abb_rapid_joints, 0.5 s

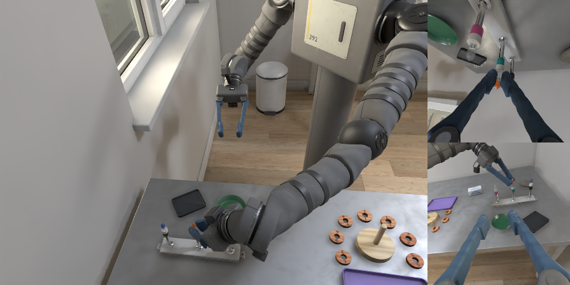R joints 22 26 -38 127 -164 63 -10, 516 29 989, 60 72 -35, 77 -64 0, 38. L joints 65 19 -24 35 -140 102 73, 753 218 920, 21 -66 -72, 95 30 0, 8. Camera 897 622 1583, -35 -65 -67, -83 54 -9
T_ROB_R: MoveAbsJ [22.1,25.6,-37.6,127.3,-164.1,63.2,-10.1], vmax, fine, tool0;
T_ROB_R: g_MoveTo 37.8;
T_ROB_L: MoveAbsJ [64.7,19.1,-23.7,34.5,-139.6,101.9,72.9], vmax, fine, tool0;
T_ROB_L: g_MoveTo 7.7;

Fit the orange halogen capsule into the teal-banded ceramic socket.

T_ROB_L: MoveAbsJ [64.5,18.8,-23.7,33.4,-139.3,100.9,72.3], vmax, fine, tool0;
T_ROB_L: g_MoveTo 0.0;
